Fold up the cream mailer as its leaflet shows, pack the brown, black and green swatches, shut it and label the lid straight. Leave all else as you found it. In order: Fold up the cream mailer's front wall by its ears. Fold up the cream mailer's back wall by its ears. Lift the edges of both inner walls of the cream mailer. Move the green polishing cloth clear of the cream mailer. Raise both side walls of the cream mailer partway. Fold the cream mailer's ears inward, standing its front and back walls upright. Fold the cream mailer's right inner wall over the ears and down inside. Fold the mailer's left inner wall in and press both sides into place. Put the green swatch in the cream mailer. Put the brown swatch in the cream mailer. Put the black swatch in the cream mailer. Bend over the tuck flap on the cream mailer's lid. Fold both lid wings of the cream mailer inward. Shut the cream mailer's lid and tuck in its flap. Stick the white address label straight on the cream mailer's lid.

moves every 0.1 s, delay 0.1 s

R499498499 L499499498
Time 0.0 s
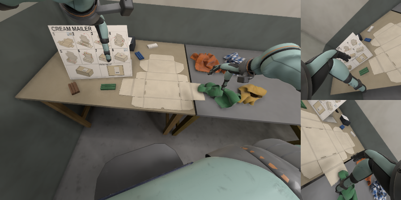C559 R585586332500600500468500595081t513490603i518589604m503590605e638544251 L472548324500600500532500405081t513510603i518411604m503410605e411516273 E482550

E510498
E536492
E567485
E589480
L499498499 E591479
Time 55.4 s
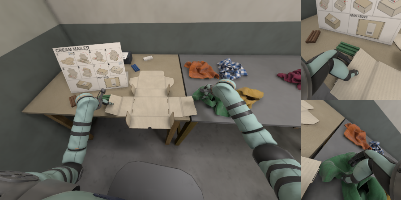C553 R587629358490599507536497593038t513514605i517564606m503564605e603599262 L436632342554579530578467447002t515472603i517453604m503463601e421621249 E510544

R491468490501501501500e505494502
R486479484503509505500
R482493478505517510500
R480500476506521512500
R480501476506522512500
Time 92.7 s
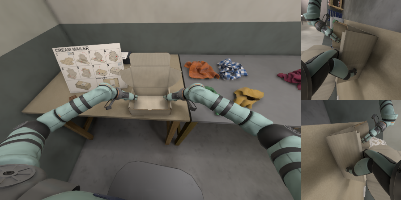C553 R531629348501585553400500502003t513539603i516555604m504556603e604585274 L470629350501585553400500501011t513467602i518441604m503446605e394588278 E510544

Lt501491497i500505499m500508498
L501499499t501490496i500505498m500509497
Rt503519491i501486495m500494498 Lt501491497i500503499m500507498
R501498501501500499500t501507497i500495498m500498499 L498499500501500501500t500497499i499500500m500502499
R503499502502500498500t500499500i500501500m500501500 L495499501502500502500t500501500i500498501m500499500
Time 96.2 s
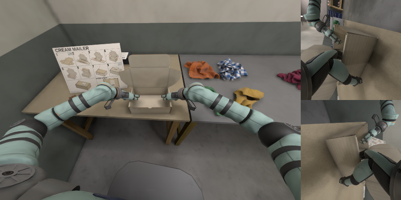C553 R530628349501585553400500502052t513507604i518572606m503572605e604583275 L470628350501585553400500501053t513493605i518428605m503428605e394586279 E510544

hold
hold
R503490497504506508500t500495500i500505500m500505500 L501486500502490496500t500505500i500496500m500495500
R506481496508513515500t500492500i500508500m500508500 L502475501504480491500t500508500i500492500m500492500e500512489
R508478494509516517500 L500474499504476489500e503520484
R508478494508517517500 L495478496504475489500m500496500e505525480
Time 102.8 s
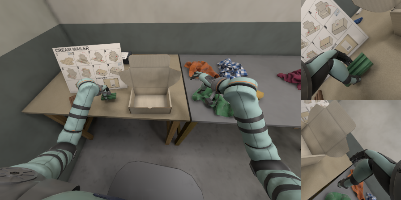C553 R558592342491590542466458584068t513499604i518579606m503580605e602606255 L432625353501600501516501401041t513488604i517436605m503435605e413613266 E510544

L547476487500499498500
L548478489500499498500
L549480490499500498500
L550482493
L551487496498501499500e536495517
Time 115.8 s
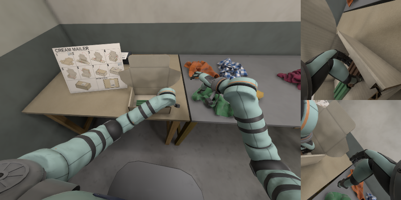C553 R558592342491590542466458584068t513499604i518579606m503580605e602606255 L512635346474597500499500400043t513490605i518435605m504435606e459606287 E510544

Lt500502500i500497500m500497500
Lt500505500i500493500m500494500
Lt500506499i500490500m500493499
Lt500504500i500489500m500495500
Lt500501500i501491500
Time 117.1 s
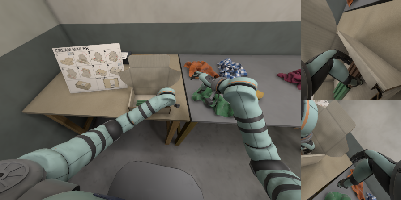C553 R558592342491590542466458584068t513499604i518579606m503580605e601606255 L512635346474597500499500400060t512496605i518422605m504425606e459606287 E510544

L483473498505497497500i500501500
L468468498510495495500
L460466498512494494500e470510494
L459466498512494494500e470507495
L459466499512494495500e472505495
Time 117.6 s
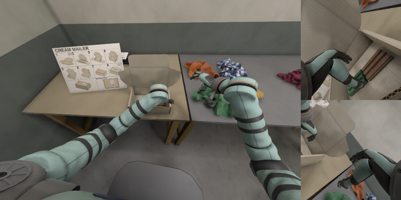C553 R558592342491590542466458584068t513499604i518579606m503580605e601606255 L501620346480597511506513401069t512502605i518420605m503420606e451610284 E510544

L460466501512494495500e472502496
L460467502512494495500e472500498
L461467503511494495500e472497499
L461468504511495495500
L461467505510496496500
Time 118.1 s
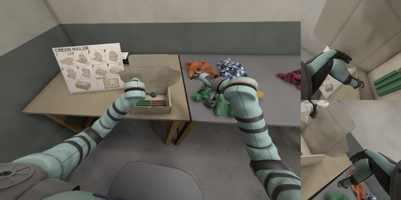C553 R558592342491590542466458584068t513499604i518579606m503580605e602606255 L479602348488594531519533407069t512502605i518420605m503420606e436611282 E510544

L461468507509496496500
L462468510509496496500e471488504
L463468513507497497500e471484507
L463468515506497498500e474483507
L464469517505498498500
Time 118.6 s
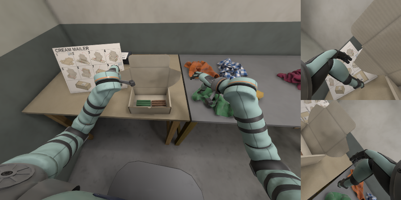C553 R558592342491590542466458584068t513499604i518579606m503580605e602606255 L458585353493589546528546416069t512502605i518420605m503420606e420606283 E510544

L465470519503498498500
L466470521502497498500
L467469523501497497500e487476513
L468469525500496497500e490474516
L468470526499495497500e495473517
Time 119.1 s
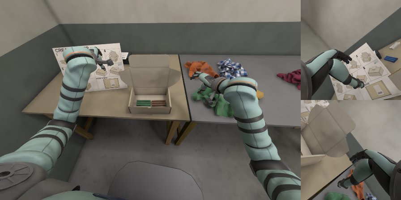C553 R558592342491590542466458584068t513499604i518579606m503580605e602606254 L438568365495587550534548419069t512502605i518420605m503420606e411595288 E510544

L469470526498494496500e499473519
L470469526498493495500e501470520
L470470526498491494500
L469469526498489493500
L469469525499488493500
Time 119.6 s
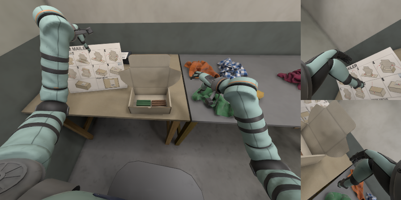C553 R558592342491590542466458584068t513499604i518579606m503580605e602606254 L420552380498589546548541422069t512502605i518420605m503420606e410578298 E510544

L469469524499487492500
L469469524500485490500
L469469523501483490500
L470470521501482490500
L473473518502483490500
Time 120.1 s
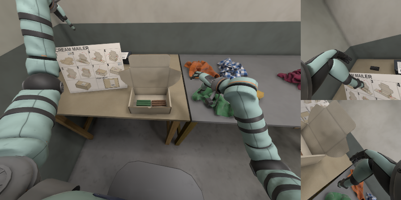C553 R558592342491590542466458584068t513499604i518579606m503580605e602606254 L402536394503590543573528438069t512502605i518420605m503420606e415555307 E510544

L482482511502488494500
L492491504502494498500
L498496500
L500498499500499501500
hold
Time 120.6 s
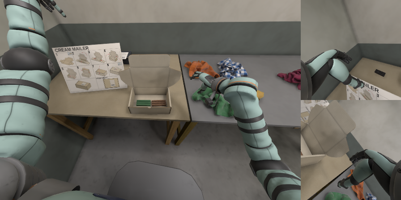C553 R558592342491590542466458584068t513499604i518579606m503580605e602606254 L394528400505589546586520452069t512502605i518420605m503420606e419539309 E510544

hold
hold
hold
L502498497
hold
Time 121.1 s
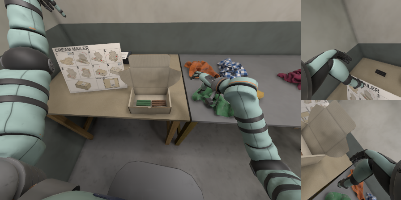C553 R558592342491590542466458584068t513499604i518579606m503580605e602606254 L394528400504589546586521453069t512502605i518420605m503420606e419539309 E510544

hold
hold
B500502499
B500507496
B500514491
B499522486
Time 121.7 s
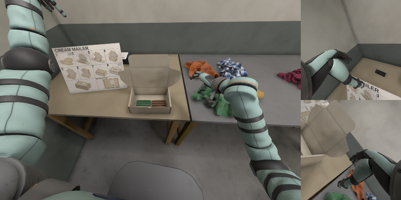C553 R558592342491590542466458584068t513499604i518579606m503580605e601606254 L394528400503589546586521453069t512502605i518420605m503420606e418539309 E510544

B499530482
B499537478
B499543474
B500549470
B500554467
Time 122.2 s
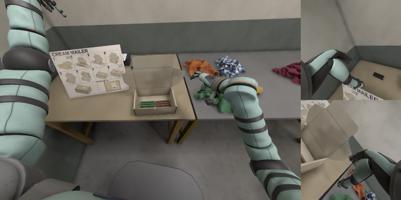C553 R558592342491590542466458584068t513499604i518579606m503580605e601606255 L394528400504589546586521453069t512502605i518420605m503420606e419539309 E510544

B500558464
B500562462
B500565460
B500568458
B500569458
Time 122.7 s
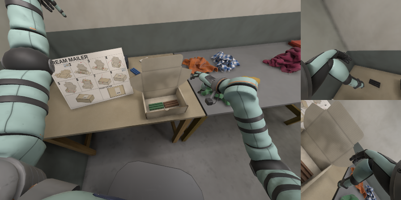C553 R558592342491590542466458584068t513499604i518579606m503580605e602606255 L394528400504589546586521453069t512502605i518420605m503420606e419539309 E510544

B500569458
B500569458
B500568458
B500566459
B500563461
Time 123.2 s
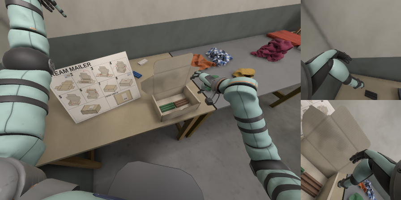C553 R559592342491590542466458584068t513499604i518579606m503580605e602606255 L394528400504589546586520453069t512502605i518420605m503420606e420539309 E510544

B500559464
B499554467
B499549470
B500544473
B500537477
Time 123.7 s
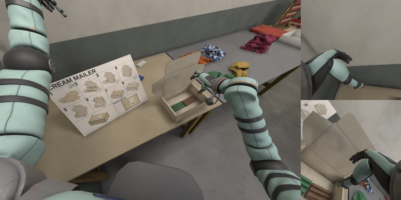C553 R559592342491590542466458584068t513499604i518579606m503580605e603606254 L394528400504589546586520453069t512502605i518420605m503420606e420539309 E510544

B499530481
B499524486
B500516490
B500508495
hold
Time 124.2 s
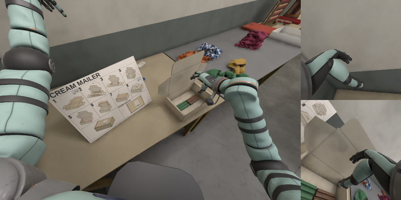C553 R559592342491590542466458584068t513499604i518579606m503580605e603606254 L394528400504589546586520453069t512502605i518420605m503420606e421539309 E510544

hold
hold
hold
hold
hold
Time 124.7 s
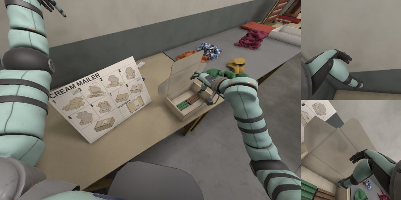C553 R558592342491590542466458584068t513499604i518579606m503580605e602606254 L394528400504589546586521453069t512502605i518420605m503420606e419539309 E510544

hold
hold
hold
Le495495498
Le490493495
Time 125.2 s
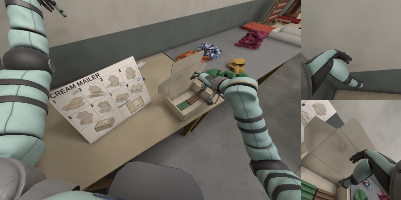C553 R558592342491590542466458584068t513499604i518579606m503580605e602606254 L394528400504589546586521453069t512502605i518420605m503420606e419539309 E510544

Le489492494
Le489490494
Le490488494
Le492489494
hold
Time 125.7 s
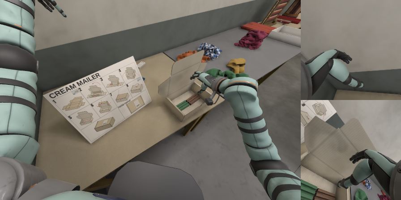C553 R558592342491590542466458584068t513499604i518579606m503580605e602606254 L394528400503589546586521453069t512502605i518420605m503420606e413535305 E510544

hold
hold
L498500498
L483511497501503499500
L467523496502506497500
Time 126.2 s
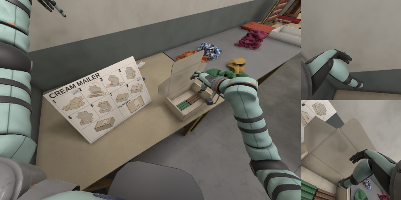C553 R558592342491590542466458584068t513499604i518579606m503580605e602606254 L393528400504589546586521453069t512502605i518420605m503420606e411533304 E510544

L461530495502507496500
L463533494503507496500
L468536492503508496500
L472538490503509496500e476520480
L477540489503509496500e478520479
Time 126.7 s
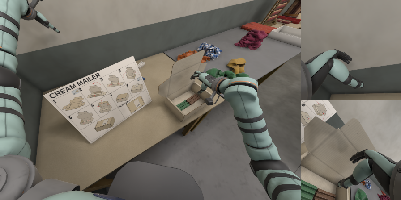C553 R559592342491590542466458584068t513499604i518579606m503580605e602606254 L375546397516586548580517443069t512502605i518420605m503420606e397544295 E510544

L482542488503510495500
L489545487503511495500
L495546487504511495500
L502546488504511494500
L508546488503511494500
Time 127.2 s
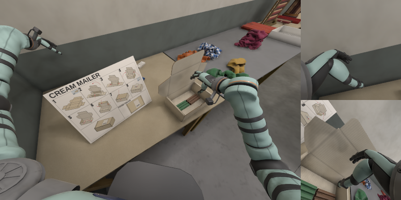C553 R559592342491590542466458584068t513499604i518579606m503580605e602605254 L367571391533581549569515429069t512502605i518420605m503420606e386557283 E510544

L514545488503511495500
L517544488503510495500
L515544488502506497500
L511545489501503499500
L512546489
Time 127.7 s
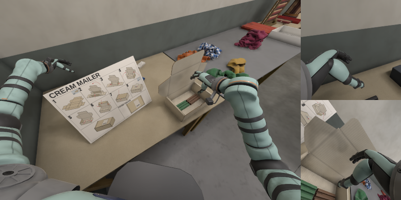C553 R559592342491590542466458584068t513499604i518579606m503580605e602605254 L373597385548575546556514419069t512502605i518420605m503420606e385573275 E510544

L514545488
L515541488
L515536489
L511522492
L505509495
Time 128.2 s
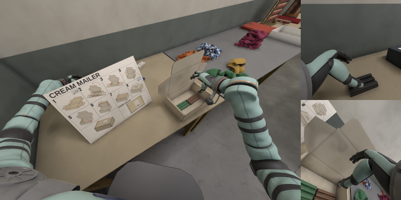C553 R559592342491590542466458584068t513499604i518579606m503580605e602605255 L381621380549574546555514418069t512502605i518420605m503420606e387586269 E510544

hold
hold
L501498499
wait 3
L501497499
hold
L501497500
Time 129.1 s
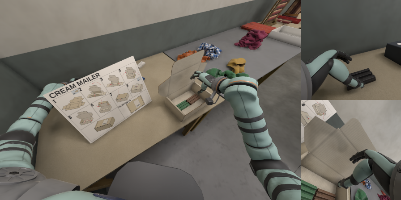C553 R559592342491590542466458584068t513499604i518579606m503580605e602605255 L382624379549574545555514418069t512502605i518420605m503420606e388587268 E510544

hold
hold
hold
L506511499499500499500
L510524500498500498500
L508522501
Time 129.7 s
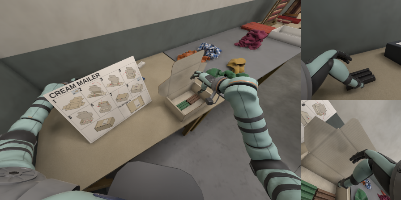C553 R559592342491590542466458584068t513499604i518579606m503580605e602605255 L383627379550574545555513418069t512502605i518420605m503420606e389588269 E510544

L503515500
L501507499
hold
hold
Lt500498500i500503500m500502500
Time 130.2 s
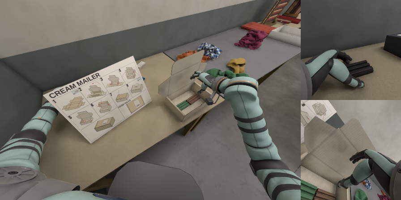C553 R558592342491590542466458584068t513499604i518579606m503580605e602605255 L384634380551574544556511418069t513501605i518420605m503420606e393592271 E510544

Lt500496500i500505500m500504500
Li500505500m500504500
Lt499495500i500505500m500505500
Lt499496500i500505500m500505500
Lt499496500i500505500m500505500
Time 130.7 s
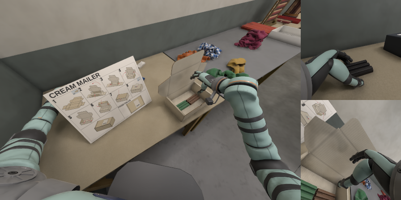C553 R558592342491590542466458584068t513499604i518579606m503580605e602605255 L385635380551574544555511418059t514498605i518427605m503426606e393592271 E510544

Lt499496500i500505500m500505500
Lt499496500i500505500m500505500
Lt499496500i500505500m500505500
Lt499496500i500505500m500506500
Lt499496500i500505500m500506500
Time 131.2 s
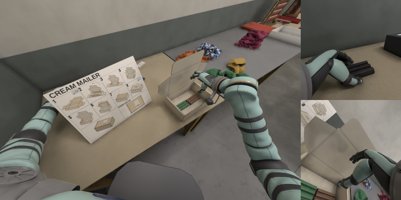C553 R558592342491590542466458584068t513499604i518579606m503580605e602605255 L384635380551574544556511418047t514493605i518434605m503433606e393592271 E510544

Lt499495500i500505500m500506500
Lt499500500i500499500m500506500
Lt500493500i500504500m500503499
Lt501484498i500509498m500505498
Lt501477496i500513497m500507497
hold
Lt501480497i499512498m500508498
